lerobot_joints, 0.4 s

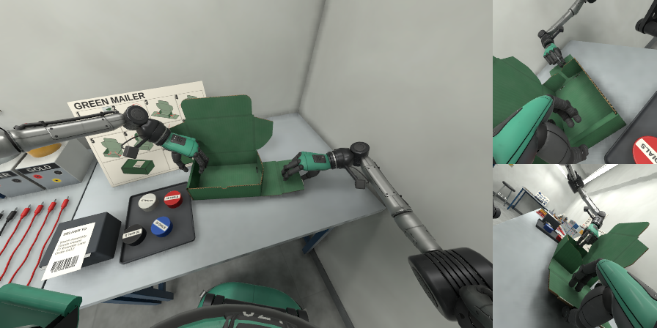R joints 40 24 -26 66 101 -85 -91, 506 -92 27, -1 52 -86, -14 85 51, 33, tips 16 23 125, 24 71 125, 7 71 126, -10 40 66, -21 39 60. L joints 92 70 -102 99 121 -54 -67, 464 249 79, 1 -1 -100, -18 98 -1, 36, tips 15 -20 124, 25 -72 125, 6 -72 125, -10 -41 63, -22 -40 56. Torso joints 258. Base. Head 8 42. Camera 130 12 509, 66 10 -75, 14 -99 -1
{"right_j1.pos": 39.5, "right_j2.pos": 24.4, "right_j3.pos": -26.2, "right_j4.pos": 66.2, "right_j5.pos": 101.4, "right_j6.pos": -84.6, "right_j7.pos": -91.4, "right_grip.pos": 34, "right_thumb_x.pos": 15.7, "right_thumb_y.pos": 23.5, "right_thumb_z.pos": 124.9, "right_index_x.pos": 23.6, "right_index_y.pos": 71.2, "right_index_z.pos": 125.2, "right_middle_x.pos": 6.6, "right_middle_y.pos": 71.2, "right_middle_z.pos": 125.6, "right_ring_x.pos": -9.6, "right_ring_y.pos": 39.9, "right_ring_z.pos": 66.0, "right_little_x.pos": -21.2, "right_little_y.pos": 39.3, "right_little_z.pos": 59.9, "left_j1.pos": 91.9, "left_j2.pos": 69.9, "left_j3.pos": -101.5, "left_j4.pos": 98.6, "left_j5.pos": 121.4, "left_j6.pos": -54.0, "left_j7.pos": -66.6, "left_grip.pos": 38, "left_thumb_x.pos": 15.4, "left_thumb_y.pos": -20.2, "left_thumb_z.pos": 124.3, "left_index_x.pos": 24.7, "left_index_y.pos": -71.6, "left_index_z.pos": 125.2, "left_middle_x.pos": 6.3, "left_middle_y.pos": -71.7, "left_middle_z.pos": 125.0, "left_ring_x.pos": -10.2, "left_ring_y.pos": -41.0, "left_ring_z.pos": 63.0, "left_little_x.pos": -21.9, "left_little_y.pos": -39.8, "left_little_z.pos": 55.7, "t1.pos": 258.2, "forward.pos": 0.0, "left.pos": 0.0, "turn_left.pos": 0.0, "pan.pos": 8.0, "tilt.pos": 42.1}

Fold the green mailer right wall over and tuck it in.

{"right_j1.pos": 39.7, "right_j2.pos": 24.2, "right_j3.pos": -26.3, "right_j4.pos": 65.6, "right_j5.pos": 101.4, "right_j6.pos": -84.6, "right_j7.pos": -91.7, "right_grip.pos": 37, "right_thumb_x.pos": 14.7, "right_thumb_y.pos": 20.4, "right_thumb_z.pos": 124.9, "right_index_x.pos": 23.1, "right_index_y.pos": 71.2, "right_index_z.pos": 125.7, "right_middle_x.pos": 6.7, "right_middle_y.pos": 71.1, "right_middle_z.pos": 125.6, "right_ring_x.pos": -9.7, "right_ring_y.pos": 39.6, "right_ring_z.pos": 65.5, "right_little_x.pos": -21.5, "right_little_y.pos": 38.7, "right_little_z.pos": 59.3, "left_j1.pos": 98.7, "left_j2.pos": 64.4, "left_j3.pos": -102.5, "left_j4.pos": 103.8, "left_j5.pos": 110.0, "left_j6.pos": -56.9, "left_j7.pos": -45.8, "left_grip.pos": 38, "left_thumb_x.pos": 15.4, "left_thumb_y.pos": -21.5, "left_thumb_z.pos": 123.7, "left_index_x.pos": 24.0, "left_index_y.pos": -71.9, "left_index_z.pos": 125.1, "left_middle_x.pos": 7.0, "left_middle_y.pos": -72.8, "left_middle_z.pos": 124.8, "left_ring_x.pos": -10.2, "left_ring_y.pos": -41.0, "left_ring_z.pos": 65.6, "left_little_x.pos": -21.5, "left_little_y.pos": -39.7, "left_little_z.pos": 59.1, "t1.pos": 258.7, "forward.pos": 0.0, "left.pos": 0.0, "turn_left.pos": 0.0, "pan.pos": 8.0, "tilt.pos": 42.1}
